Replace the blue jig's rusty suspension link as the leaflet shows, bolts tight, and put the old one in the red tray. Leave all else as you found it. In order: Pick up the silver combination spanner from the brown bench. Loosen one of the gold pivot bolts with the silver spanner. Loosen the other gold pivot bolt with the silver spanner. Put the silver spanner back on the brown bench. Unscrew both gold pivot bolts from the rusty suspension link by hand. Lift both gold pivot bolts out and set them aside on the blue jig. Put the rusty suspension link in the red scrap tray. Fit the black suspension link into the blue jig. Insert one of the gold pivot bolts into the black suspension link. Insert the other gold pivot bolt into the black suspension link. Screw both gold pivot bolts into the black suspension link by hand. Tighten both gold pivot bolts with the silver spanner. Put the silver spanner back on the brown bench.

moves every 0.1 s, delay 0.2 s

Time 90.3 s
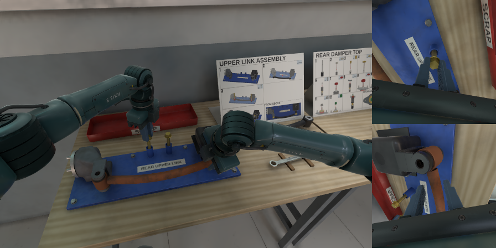C539 R515609341483591539538542418036e598568305 L466608367500600500535500594016e435550299 E489539

hold
hold
hold
L500499500
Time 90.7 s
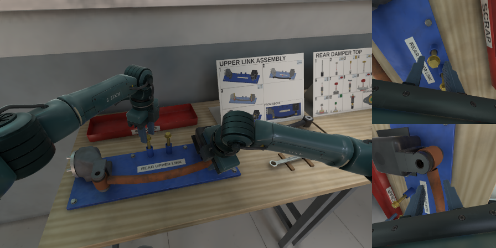C539 R515609341483591539538542418036e598568305 L466608367500600500535500594036e435550299 E489539

L500492500
L500484499
L497479493503498500500
L493478486505495499500
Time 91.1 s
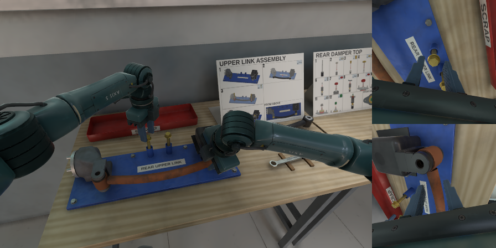C539 R515609341483591539538542418036e598568305 L466605367500600500535500594036e434549299 E489539

L489486478508493499500
L487495472510491499500
L486501468511490499500
L486505464511489498500
